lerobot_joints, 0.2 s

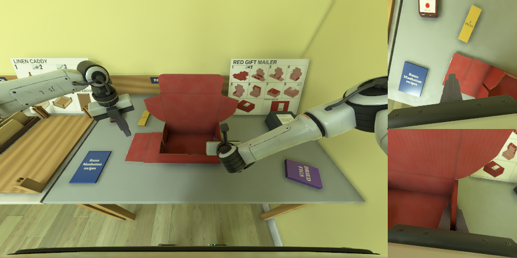R joints 92 22 -131 114 -160 72 -56, 531 -114 26, 76 -2 -64, -2 -100 0, 9. L joints 88 49 -92 88 -91 87 -112, 512 287 99, -1 0 -100, 48 -88 0, 0. Torso joints 360. Base. Head 0 48. Camera 149 0 527, 67 0 -74, 0 -100 0
{"right_j1.pos": 91.8, "right_j2.pos": 22.4, "right_j3.pos": -131.4, "right_j4.pos": 114.0, "right_j5.pos": -160.2, "right_j6.pos": 72.2, "right_j7.pos": -55.8, "right_grip.pos": 7, "left_j1.pos": 88.4, "left_j2.pos": 48.7, "left_j3.pos": -92.4, "left_j4.pos": 88.0, "left_j5.pos": -90.8, "left_j6.pos": 86.7, "left_j7.pos": -112.3, "left_grip.pos": 0, "t1.pos": 359.6, "forward.pos": 0.0, "left.pos": 0.0, "turn_left.pos": 0.0, "pan.pos": 0.0, "tilt.pos": 48.0}

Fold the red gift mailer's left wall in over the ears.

{"right_j1.pos": 91.7, "right_j2.pos": 22.4, "right_j3.pos": -131.5, "right_j4.pos": 114.0, "right_j5.pos": -160.4, "right_j6.pos": 72.3, "right_j7.pos": -55.7, "right_grip.pos": 0, "left_j1.pos": 87.6, "left_j2.pos": 49.8, "left_j3.pos": -92.6, "left_j4.pos": 85.4, "left_j5.pos": -91.7, "left_j6.pos": 85.8, "left_j7.pos": -125.0, "left_grip.pos": 0, "t1.pos": 359.6, "forward.pos": -0.1, "left.pos": -0.1, "turn_left.pos": 0.0, "pan.pos": -0.1, "tilt.pos": 48.0}
